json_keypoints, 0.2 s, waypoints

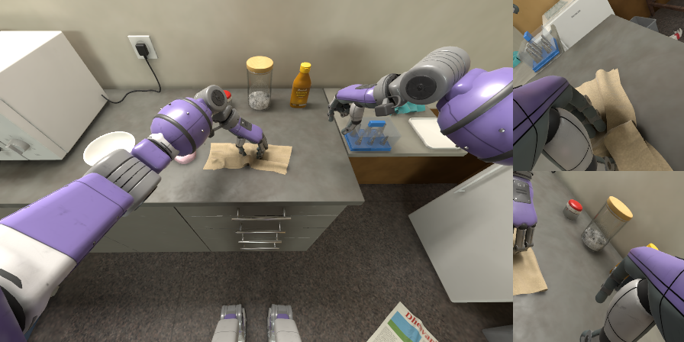R 502 -227 1063, 10 0 -100, 87 49 9, 23, tips 15 20 124, 15 74 125, 6 43 74, -10 40 66. L 518 17 915, 0 -1 -100, 5 100 -1, 33, tips 15 -23 124, 21 -71 126, 4 -71 126, -12 -71 121. Base. Head 0 54. Camera 92 0 1411, 58 0 -81, 0 -100 0
{"right": {"points": [490.3, -226.8, 1182.5, 483.4, -237.4, 1061.2, 520.7, -216.1, 1064.9], "thumb": [15.0, 20.4, 124.2], "index": [15.4, 73.7, 125.2], "middle": [6.2, 43.3, 74.0], "ring": [-9.8, 40.3, 65.8]}, "left": {"points": [517.8, 18.7, 1035.3, 519.5, 43.7, 915.0, 516.9, -9.0, 915.6], "thumb": [14.5, -23.1, 124.4], "index": [21.1, -71.0, 125.8], "middle": [4.2, -70.8, 125.6], "ring": [-12.3, -70.6, 121.3]}, "base": [0.0, 0.0, 0.000], "head": [-0.001, 0.950]}

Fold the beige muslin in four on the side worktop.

{"right": {"points": [491.0, -226.8, 1182.3, 484.2, -237.4, 1061.0, 521.4, -216.1, 1064.7], "thumb": [14.9, 20.5, 124.2], "index": [15.3, 73.7, 125.2], "middle": [6.2, 42.9, 74.0], "ring": [-9.8, 40.3, 65.9]}, "left": {"points": [517.7, 19.6, 1030.1, 518.7, 39.5, 910.0, 516.7, -1.9, 910.2], "thumb": [15.5, -35.1, 122.4], "index": [21.1, -65.0, 124.8], "middle": [4.3, -67.8, 124.6], "ring": [-12.3, -64.6, 121.3]}, "base": [-0.1, 0.1, 0.000], "head": [-0.001, 0.949]}
